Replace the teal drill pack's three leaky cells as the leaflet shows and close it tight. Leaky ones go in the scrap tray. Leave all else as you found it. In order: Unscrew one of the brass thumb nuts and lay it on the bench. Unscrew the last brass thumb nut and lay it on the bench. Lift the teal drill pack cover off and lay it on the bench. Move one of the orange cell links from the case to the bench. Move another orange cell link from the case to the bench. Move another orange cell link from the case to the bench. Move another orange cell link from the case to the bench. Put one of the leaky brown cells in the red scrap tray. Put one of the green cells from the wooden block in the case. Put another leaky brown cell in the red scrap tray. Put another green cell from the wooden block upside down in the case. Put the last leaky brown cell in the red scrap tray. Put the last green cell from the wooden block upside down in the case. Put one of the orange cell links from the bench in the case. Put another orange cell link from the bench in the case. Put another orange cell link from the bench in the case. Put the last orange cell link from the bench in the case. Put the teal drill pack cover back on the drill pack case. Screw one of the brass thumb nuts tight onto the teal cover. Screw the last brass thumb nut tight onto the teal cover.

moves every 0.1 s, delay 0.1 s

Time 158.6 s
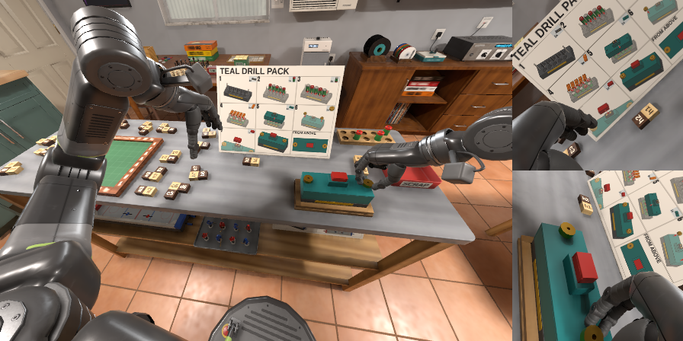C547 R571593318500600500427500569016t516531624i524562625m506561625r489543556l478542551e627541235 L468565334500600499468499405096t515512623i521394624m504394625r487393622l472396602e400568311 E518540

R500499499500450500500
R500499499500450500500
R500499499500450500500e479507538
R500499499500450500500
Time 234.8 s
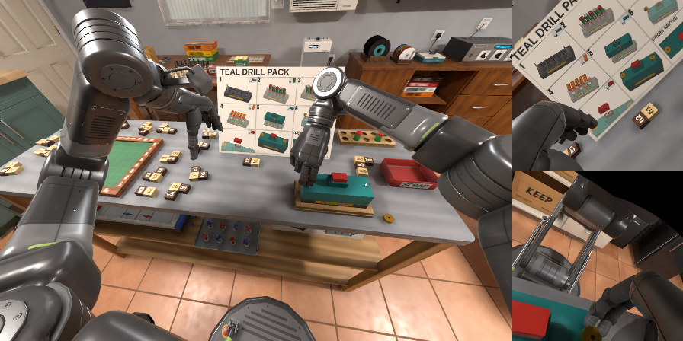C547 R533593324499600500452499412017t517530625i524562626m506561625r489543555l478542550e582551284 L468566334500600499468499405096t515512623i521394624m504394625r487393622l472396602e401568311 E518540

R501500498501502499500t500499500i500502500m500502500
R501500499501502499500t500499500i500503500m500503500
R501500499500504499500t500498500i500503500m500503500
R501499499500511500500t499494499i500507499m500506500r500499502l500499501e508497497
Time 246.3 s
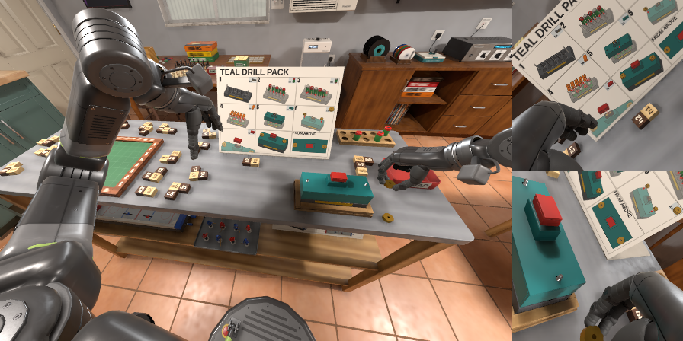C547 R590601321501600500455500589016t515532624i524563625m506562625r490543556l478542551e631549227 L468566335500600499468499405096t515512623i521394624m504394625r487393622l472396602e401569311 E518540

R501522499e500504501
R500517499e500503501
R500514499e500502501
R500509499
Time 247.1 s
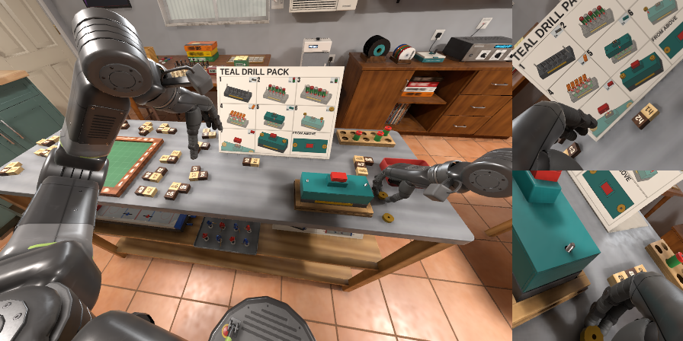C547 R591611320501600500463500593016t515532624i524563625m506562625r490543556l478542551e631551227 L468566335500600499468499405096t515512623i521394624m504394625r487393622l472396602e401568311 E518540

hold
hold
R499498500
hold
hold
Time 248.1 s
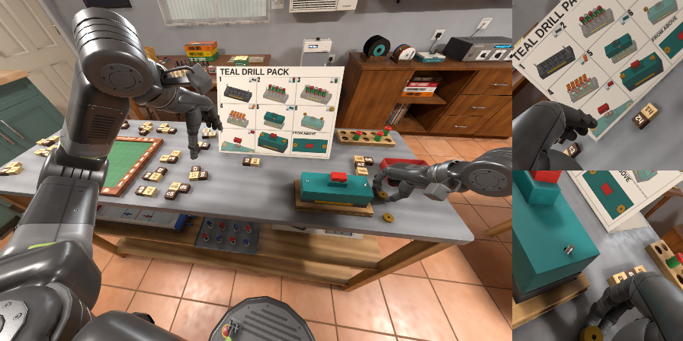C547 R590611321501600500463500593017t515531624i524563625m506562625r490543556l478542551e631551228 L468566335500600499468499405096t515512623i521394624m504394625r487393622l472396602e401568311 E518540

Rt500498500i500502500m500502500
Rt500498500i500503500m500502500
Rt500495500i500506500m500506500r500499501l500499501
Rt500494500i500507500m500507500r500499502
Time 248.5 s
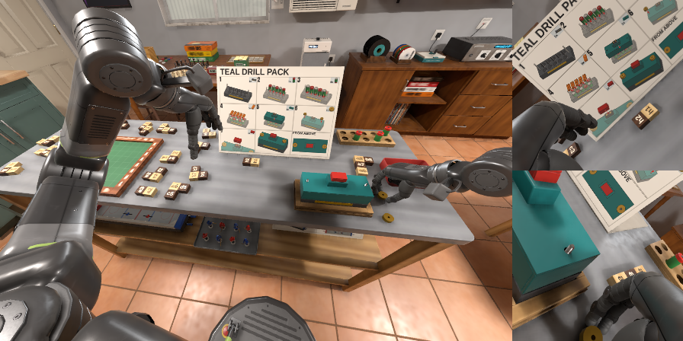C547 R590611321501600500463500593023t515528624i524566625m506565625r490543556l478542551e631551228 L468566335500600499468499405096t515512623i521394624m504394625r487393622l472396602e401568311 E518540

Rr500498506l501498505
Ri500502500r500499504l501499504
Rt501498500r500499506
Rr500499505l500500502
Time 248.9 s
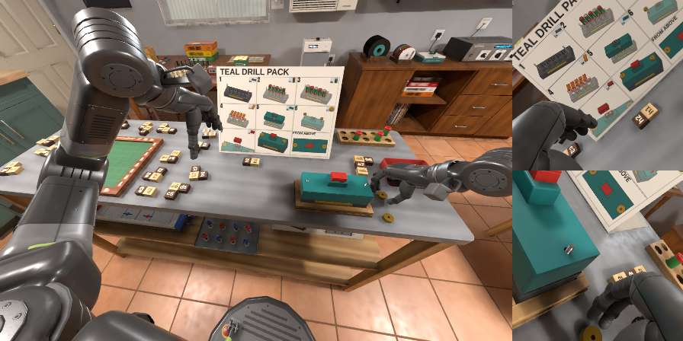C547 R591611321501600500463500593034t514523624i524572625m506572625r490541561l478540555e631551228 L468566335500600499468499405096t515512623i521394624m504394625r487393622l472396602e401568311 E518540

hold
Rl500500502
hold
R500498499l500500502
R500497499
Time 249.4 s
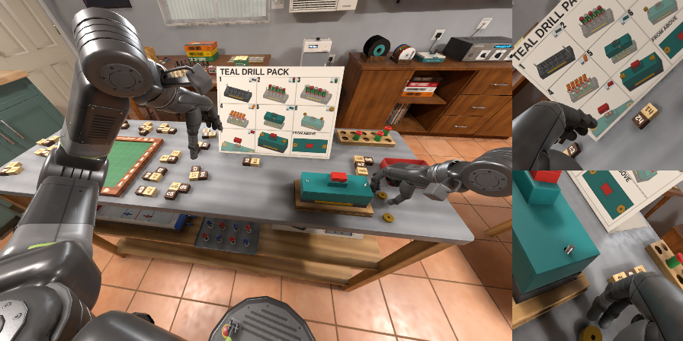C547 R591611321501600500463500593035t515522624i524572625m506572625r490540565l478540558e631551228 L468566335500600499468499405096t515512623i521394624m504394625r487393622l472396602e401568311 E518540

hold
R499495500l501500501
R499490500r500500501
R499483500
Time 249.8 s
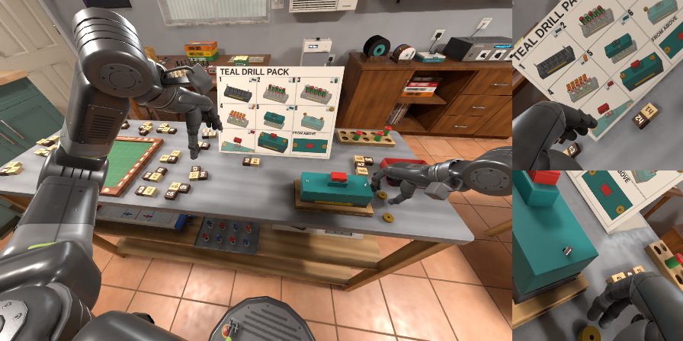C547 R590610321501600500463500593035t515522624i524572625m506572625r490540566l479539559e631551228 L468566335500600499468499405096t515512623i521394624m504394625r487393622l472396602e401568311 E518540

R499475499500501500500
R498469498500503500500
R494460499500507500500
R488455499500511500500e497479502
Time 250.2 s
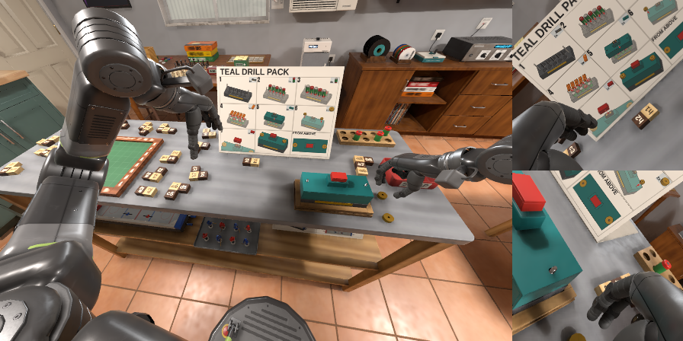C547 R590599321501600500467500594035t515522624i524572625m506572625r490540566l479539560e631547227 L468566335500600499468499405096t515512623i521394624m504394625r487393622l472396602e401568311 E518540

R478454499500514500500
R469458499500516500500
R458466499500517500500
R452473500500518500500
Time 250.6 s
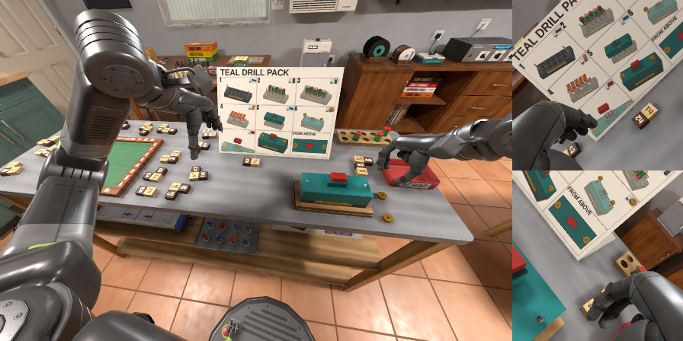C547 R582585321500600500484500599035t515522624i524572625m506572625r490540566l479539560e629541230 L468566335500600499468499405096t515512623i521394624m504394625r487393622l472396602e401569311 E518540

R447484500500518500500e478474536
R448492500500517500500e474473537
R452498499500514500500
R460502499500510500500
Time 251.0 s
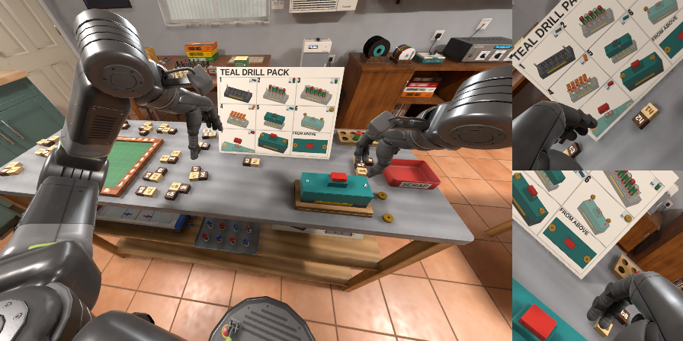C547 R563580321501600500506500600035t515522624i524572625m506572625r490540566l479539560e622531242 L468566335500600499468499405096t515512623i521394624m504394625r487393622l472396602e401568311 E518540

R470503499500507500500
R480504499501504500500
R490502498
hold
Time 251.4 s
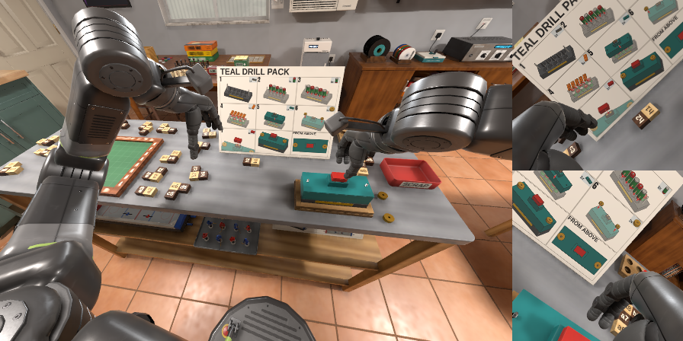C547 R552581321501600501515499599035t515522624i524572625m506572625r490540566l479539560e614527251 L468566335500600499468499405096t515512623i521394624m504394625r487393622l472396602e401568311 E518540

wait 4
R501499499
hold
hold
R501499499
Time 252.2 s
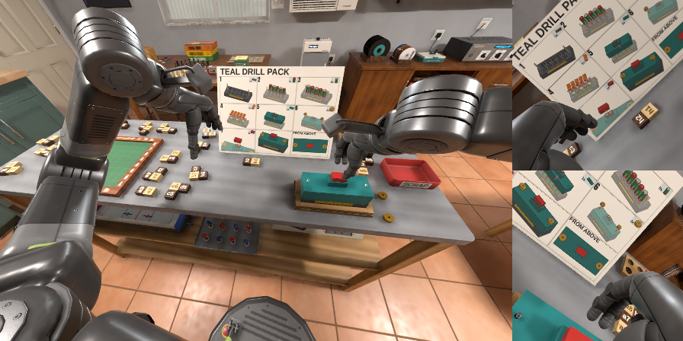C547 R552581321501600501515499599035t515522624i524572625m506572625r490540566l479539560e614527252 L468566335500600499468499405096t515512623i521394624m504394625r487393622l472396602e401568311 E518540

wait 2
R500507499t500495500i500506500m501505500
R500514499
R500522499499501501500
R500523499m500502500
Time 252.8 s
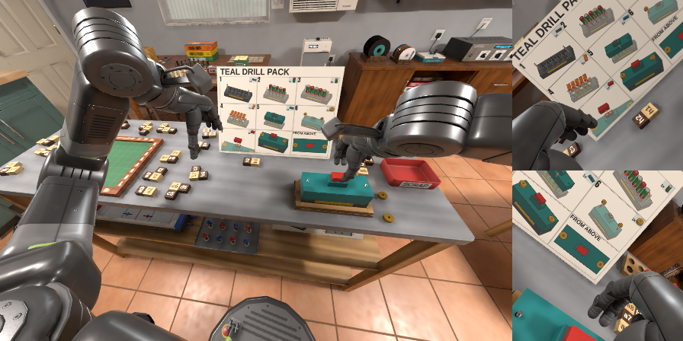C547 R552584321501600501515499599043t515518624i524576625m506576625r490540566l479539560e614528253 L468566335500600499468499405096t515512623i521394624m504394625r487393622l472396602e401568311 E518540

R500523498
R500519498
R500510499e499501502
Re499499501
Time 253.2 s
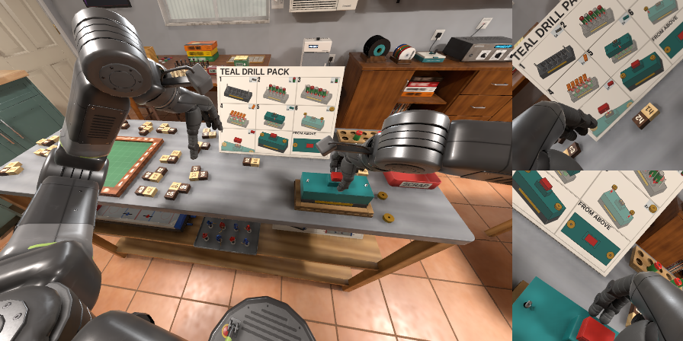C547 R552592321500600500515500599046t515517624i524578625m507578625r490540566l479539560e615532254 L468566335500600499468499405096t515512623i521394624m504394625r487393622l472396602e401568311 E518540

hold
hold
R501499499
Rt500505500i500495500m500495500
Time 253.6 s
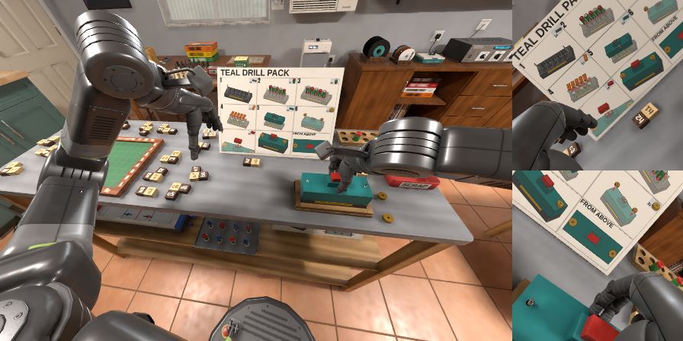C547 R552594321500600500515500599046t515517624i524578625m507578625r490540566l479539560e615533255 L468566335500600499468499405096t515512623i521394624m504394625r487393622l472396602e401569311 E518540

hold
Rt500505500i500495500m500495500
Rt500504500i500495500m500495500
Rt500504500i500495500m500495500
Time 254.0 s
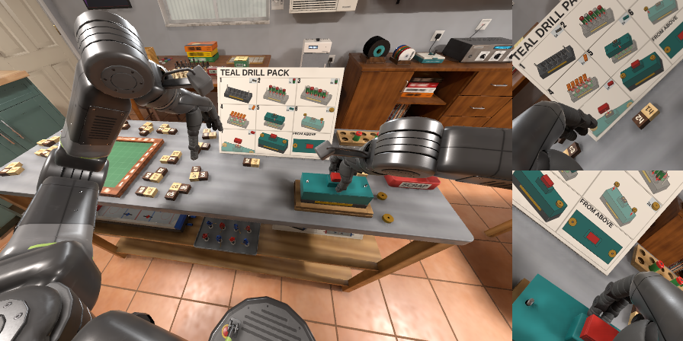C547 R552594321500600500515500599036t515522624i524572625m506572625r490540566l479539560e615533255 L468566335500600499468499405096t515512623i521394624m504394625r487393622l472396602e401569311 E518540

Ri500495500m500495500
Rt500504500i500495500m500495500
Rt500504500i500495500m500495500
Rt500501500i500495500m500497500
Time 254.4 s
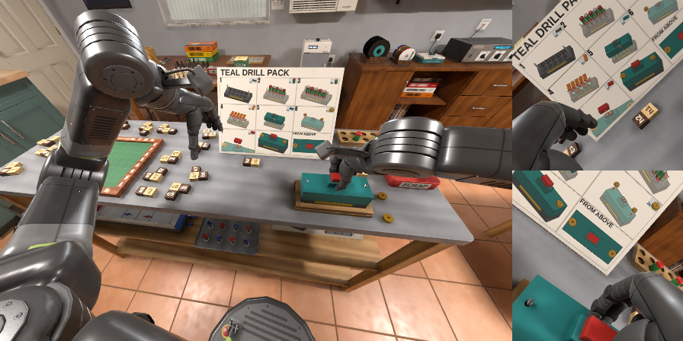C547 R552594321500600500516500599026t515526625i524566626m507566626r490540566l479539560e615533255 L468566335500600499468499405096t515512623i521394624m504394625r487393622l472396602e401569311 E518540

Rt500509498i499495499m500495498r500500499l500500499
Rt501520494i498491497m499491496r500500497l500500497
Rt502529490i498487495m499487494
Rt503527490r500500497l501500497
Rt503528490i498485495m499486494r500500497l501500498
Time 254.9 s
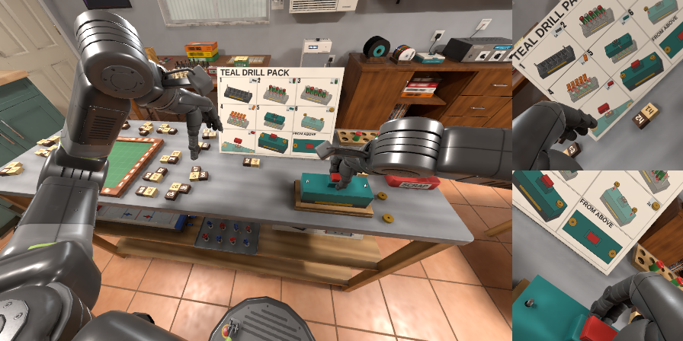C547 R552594321500600500515500599023t515528624i524565625m506565625r491540564l479540557e615533255 L468566335500600499468499405096t515512623i521394624m504394625r487393622l472396602e401569311 E518540

Rl500500498
Rr499500497l500500498
hold
R500498499r500500497l500501498
R500492499
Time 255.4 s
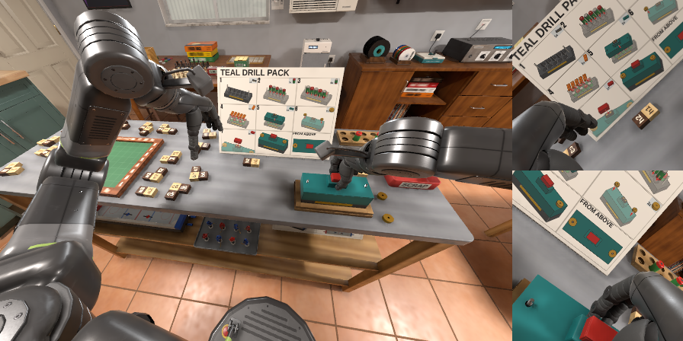C547 R552594321500600500515500599022t515528624i524565625m506565625r490540560l479540554e615533255 L468566335500600499468499405096t515512623i521394624m504394625r487393622l472396602e401569311 E518540

R500484499
R500476499m500486494r500501498l500501498
R501473498
R501472499
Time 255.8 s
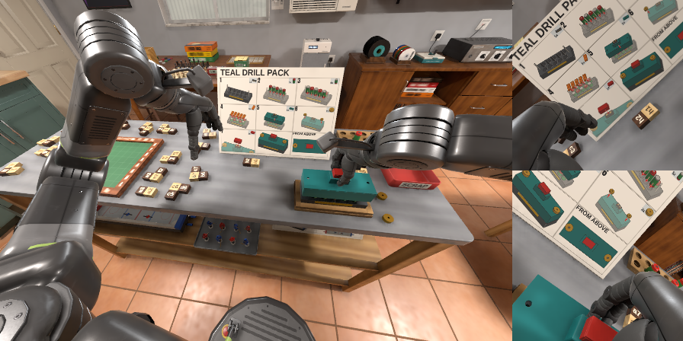C547 R552588321500600500515500599022t515528624i524565625m506565625r490541557l478541552e614531254 L468566335500600499468499405096t515512623i521394624m504394625r487393622l472396602e401569311 E518540

R501473499r499502499
R503472498e499488493
R508473496e502487488
R520476493
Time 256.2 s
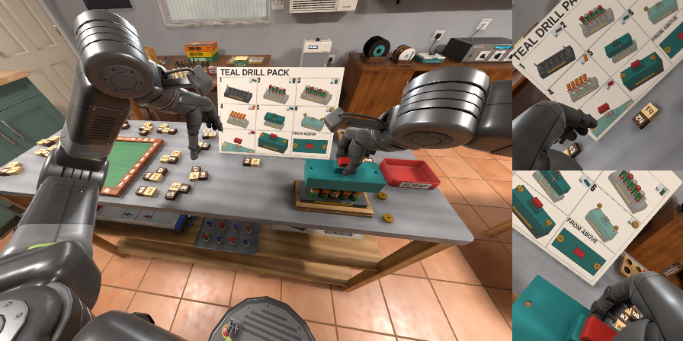C547 R553577321500600500515500599022t515528624i524565625m506565625r490542556l478541551e614525250 L468566335500600499468499405096t515512623i521394624m504394625r487393622l472396602e401569311 E518540

R532481489
R546488485
R555494483
R559501482e527519453
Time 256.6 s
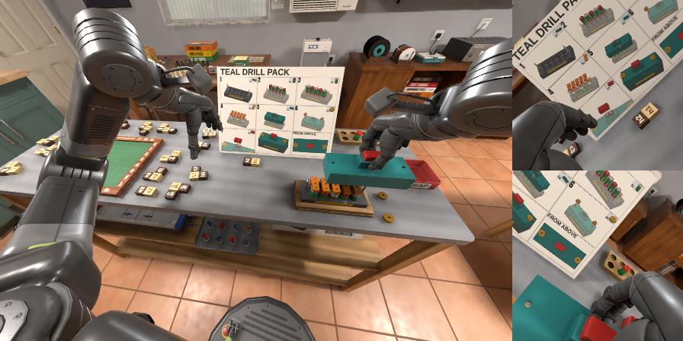C547 R565572317500600500516500599022t515528624i524565625m506565625r490542556l478541551e620526242 L468566335500600499468499405096t515512623i521394624m504394625r487393622l472396602e401569311 E518540

R559507482
R558511482
R557514482
R557519482500500499500
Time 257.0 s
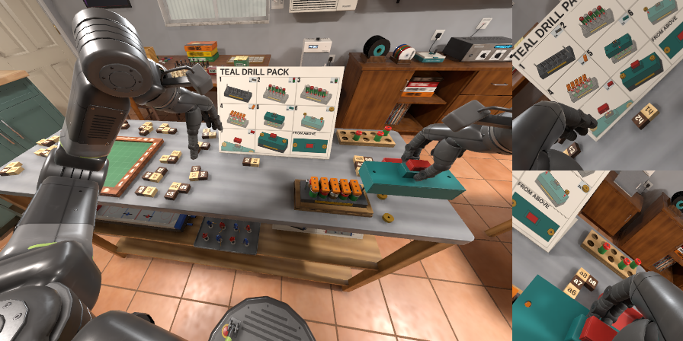C547 R587575310500600500515500599022t515528624i524565625m506565625r490542556l478541551e629534225 L468566335500600499468499405096t515512623i521394624m504394625r487393622l472396602e401569311 E518540

R554523483
R549529485
R543532487
R532534490
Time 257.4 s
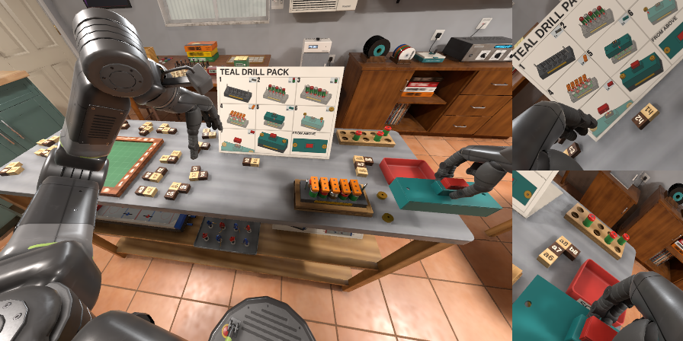C547 R608586304500600500515500599022t515528624i524565625m506565625r490542556l478541551e633547207 L468566335500600499468499405096t515512623i521394624m504394625r487393622l472396602e401569311 E518540

R520533493e502511484
R509528496e501506492
R502522498e500503496
R499517499
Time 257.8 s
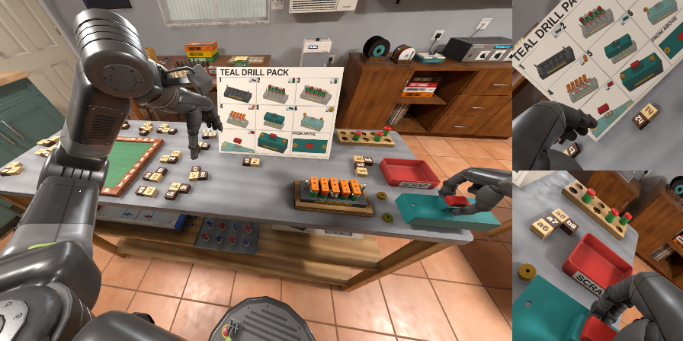C547 R614598302501600500515500599022t515528624i524565625m506565625r490542556l478541551e633550203 L468566335500600499468499405096t515512623i521394624m504394625r487393622l472396602e401569311 E518540

R499514499
R499509499
hold
hold
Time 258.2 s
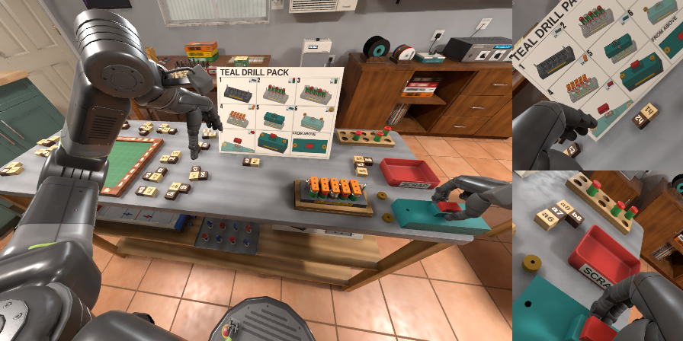C547 R614602302501600500515500599022t515528624i524565625m506565625r490542556l478541551e633551203 L468566335500600499468499405096t515512623i521394624m504394625r487393622l472396602e401569311 E518540

hold
hold
R500498500
R499498500
hold
R498498500
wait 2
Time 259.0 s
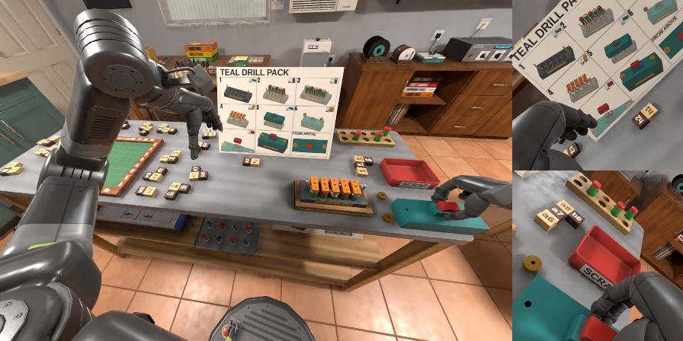C547 R614602302501600500515500599022t515528624i524565625m506565625r490542556l478541551e633551203 L468566335500600499468499405096t515512623i521394624m504394625r487393622l472396602e401569311 E518540

hold
Rt502514496i499493498m500493497
Rt501500500i500499500m500499500
Rt500499500i500501500m500501500
Rt499499500i500502500m500502500
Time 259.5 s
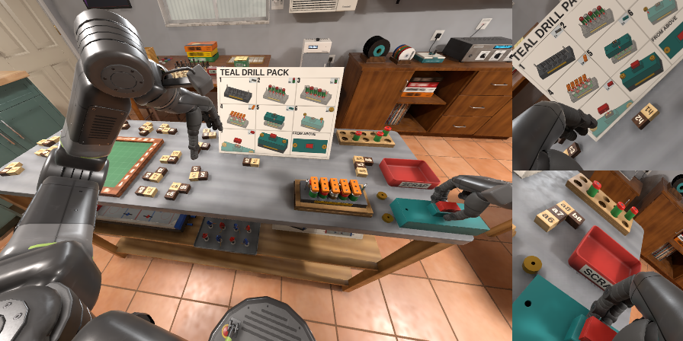C547 R614602303501600500515500599025t516525624i524565625m506565625r490542556l478541551e633551203 L468566335500600499468499405096t515512623i521394624m504394625r487393622l472396602e401569311 E518540

Rt499499500i500502500m500502500
Rt500498500i500503500m500503500
Rt500493500i500508500m500508500r500500503l500500502
Rt500492500i500509500m500509500r500499504l500499503
